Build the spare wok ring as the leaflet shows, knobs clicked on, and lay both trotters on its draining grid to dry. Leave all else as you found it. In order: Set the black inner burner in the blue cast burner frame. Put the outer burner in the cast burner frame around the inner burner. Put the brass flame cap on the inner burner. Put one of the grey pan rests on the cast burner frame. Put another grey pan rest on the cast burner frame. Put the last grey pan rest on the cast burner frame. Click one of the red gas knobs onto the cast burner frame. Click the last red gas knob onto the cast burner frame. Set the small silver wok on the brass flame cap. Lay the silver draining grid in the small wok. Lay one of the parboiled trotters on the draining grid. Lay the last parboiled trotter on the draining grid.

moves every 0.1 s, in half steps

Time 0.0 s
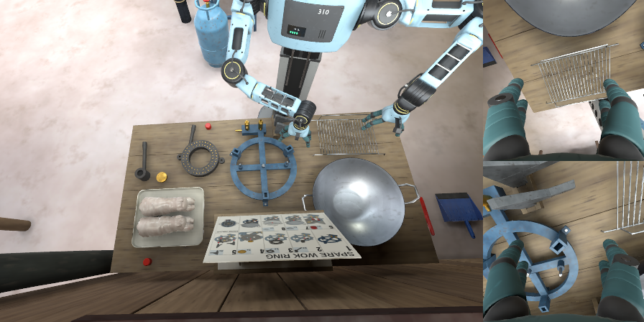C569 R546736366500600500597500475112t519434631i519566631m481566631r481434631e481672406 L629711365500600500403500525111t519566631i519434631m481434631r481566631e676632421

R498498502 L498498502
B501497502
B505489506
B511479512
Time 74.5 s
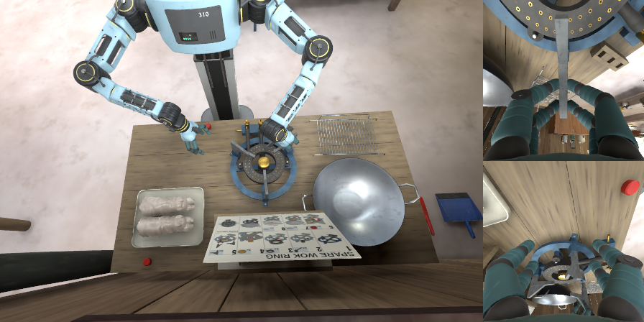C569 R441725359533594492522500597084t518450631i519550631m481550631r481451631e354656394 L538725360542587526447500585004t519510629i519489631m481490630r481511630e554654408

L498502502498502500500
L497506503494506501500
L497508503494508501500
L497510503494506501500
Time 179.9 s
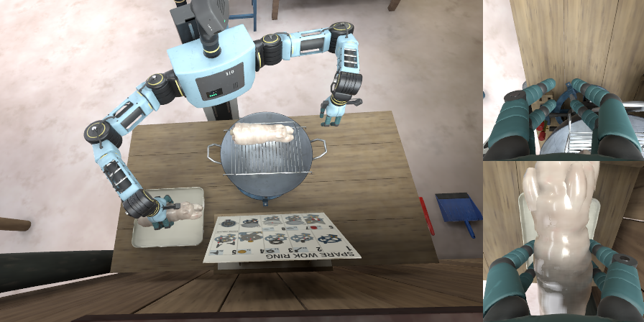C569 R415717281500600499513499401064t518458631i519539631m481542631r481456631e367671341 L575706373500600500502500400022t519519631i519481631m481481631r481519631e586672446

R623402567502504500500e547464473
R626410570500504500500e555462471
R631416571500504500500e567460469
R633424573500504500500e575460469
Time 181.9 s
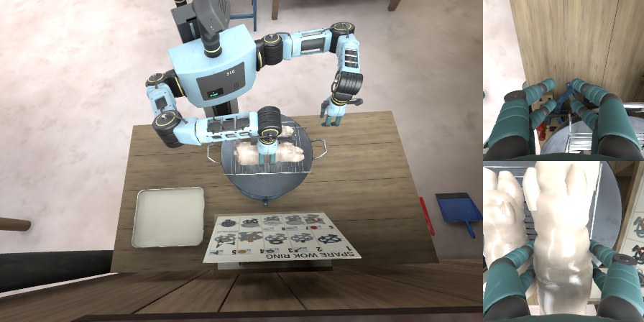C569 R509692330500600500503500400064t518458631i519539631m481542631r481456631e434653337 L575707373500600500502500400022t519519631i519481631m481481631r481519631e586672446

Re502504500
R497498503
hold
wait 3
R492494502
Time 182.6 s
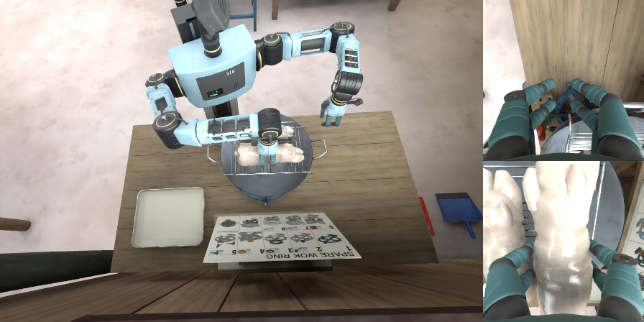C569 R510694330500600500503500400064t518458631i519539631m481542631r481456631e434653336 L575707373500600500502500400022t519519631i519481631m481481631r481519631e586672447

hold
hold
hold
hold
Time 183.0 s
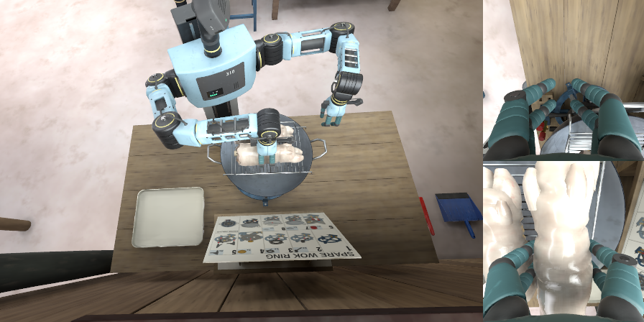C569 R509694330501600500503500400064t518458631i519539631m481542631r481456631e433653336 L575707373500600500502500400022t519519631i519481631m481481631r481519631e586672446

R497504503
R497514503
R497524503
R497528503
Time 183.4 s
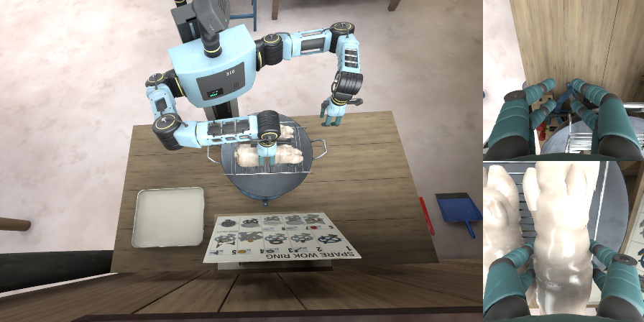C569 R509697330501600500503500400064t518458631i519539631m481542631r481456631e433654335 L575707373500600500502500400022t519519631i519481631m481481631r481519631e586672447

R497526503
R497522503
R496516501
R496514501t500509500i500486499m500485499r500514500
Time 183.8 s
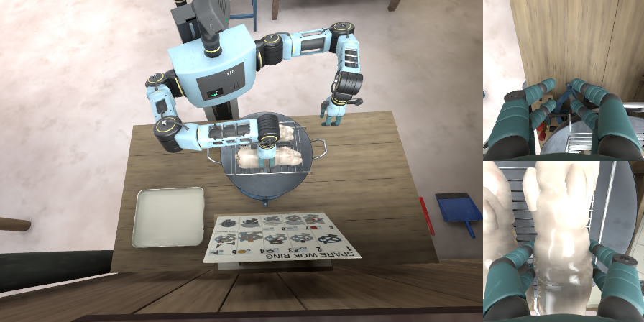C569 R509702330500600500503500400064t518458631i519539631m481542631r481456631e433657334 L575707373500600500502500400022t519519631i519481631m481481631r481519631e586672447

Rt500503500i500495500m500495500r500505500
Rt500499500i500501500m500501500r500499500
R497496503t500497500i500503500m500503500r500497500
Rt500495500i500504500m500504500r500495500
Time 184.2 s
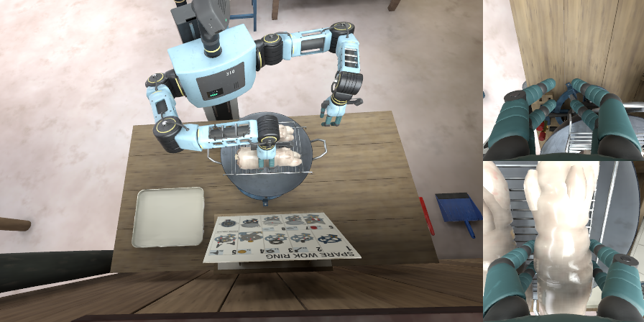C569 R509702330501600500503500400070t518455631i519542631m481545631r481453631e433657334 L575707373500600500502500400022t519519631i519481631m481481631r481519631e586672447

Rt500493500i500510500m500506500r500493500
Rt500495500m500506500
Rt500498500i500506500m500503500r500500499
Ri500501500
Rm500499500r500502500
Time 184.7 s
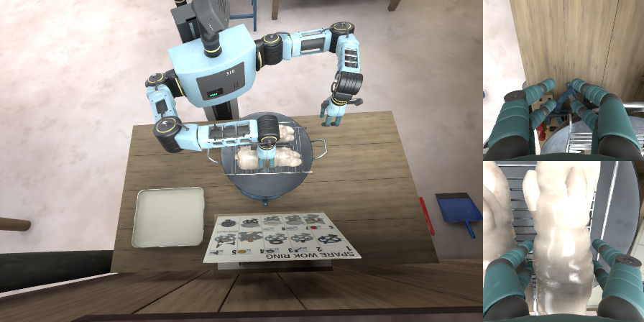C569 R509702330500600500503500400083t518450631i519550632m481550631r481450631e433657334 L575707373500600500502500400022t519519631i519481631m481481631r481519631e586672446

Rr500501500
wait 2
R496486501
R496470501
R496446501
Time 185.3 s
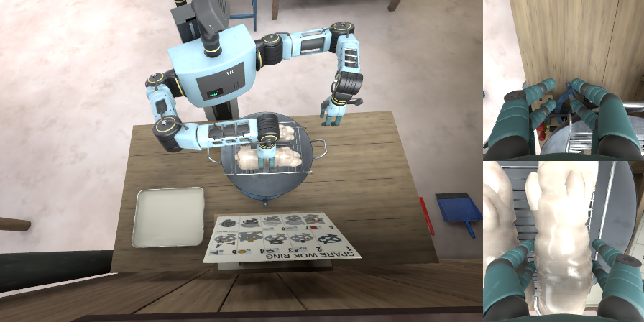C569 R509700330501600500503500400083t518450631i519550632m481550631r481450631e433657334 L575707373500600500502500400022t519519631i519481631m481481631r481519631e586672446

R496428501e510466518
R494416501
R488412503
R463418500
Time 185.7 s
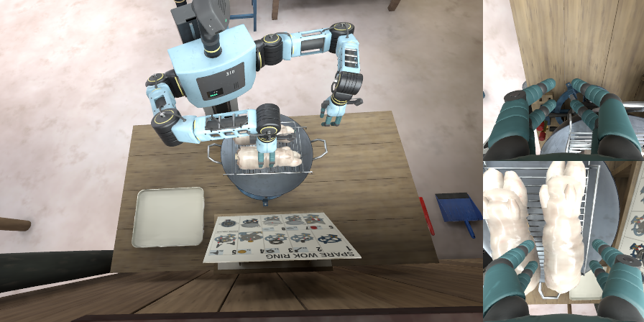C569 R508687330501600500503500400083t518450631i519550632m481550631r481450631e434651337 L575707373500600500502500400022t519519631i519481631m481481631r481519631e586672446

R433428494
R399442490e414462491
R380454486e395466489
R382466487e397476490
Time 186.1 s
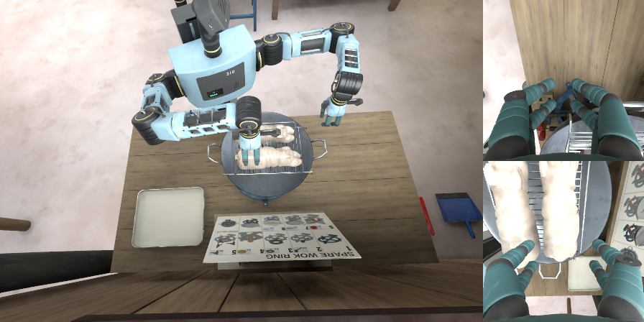C569 R493677328501600499503499400083t518450631i519550632m481550631r481450631e422645336 L575707373500600500502500400022t519519631i519481631m481481631r481519631e586672446

R398476492e411484495
R425484494e435486502
R450492497e456486506
R471494498e477490505
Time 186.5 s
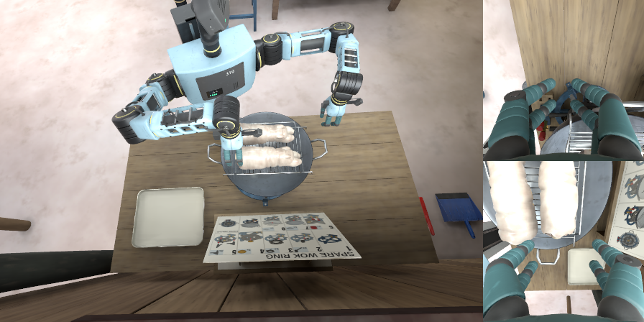C569 R482675327501600499503499400083t518450631i519550632m481550631r481450631e409643336 L575707373500600500502500400022t519519631i519481631m481481631r481519631e586672446

hold
hold
R496500501
hold
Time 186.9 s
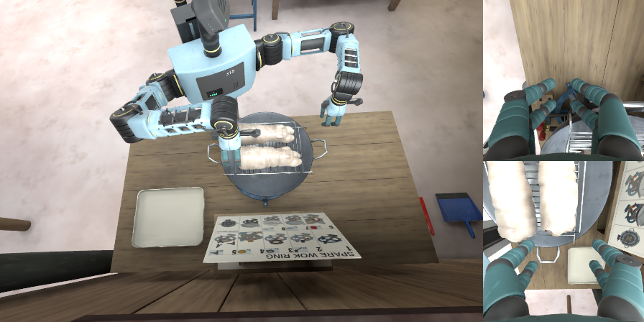C569 R481674327501600500503500400083t518450631i519550632m481550631r481450631e408642336 L575707373500600500502500400022t519519631i519481631m481481631r481519631e586672446

hold
hold
hold
hold
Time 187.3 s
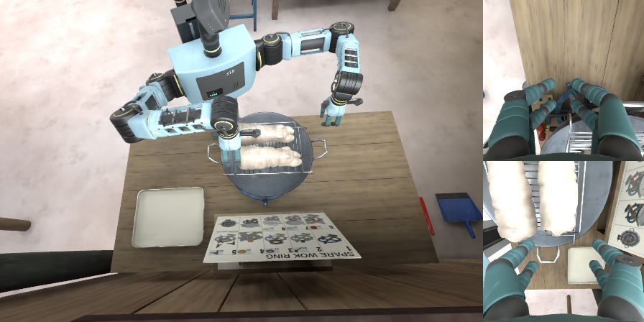C569 R481675327500600500503500400083t518450631i519550632m481550631r481450631e408642336 L575707373500600500502500400022t519519631i519481631m481481631r481519631e586672446

done
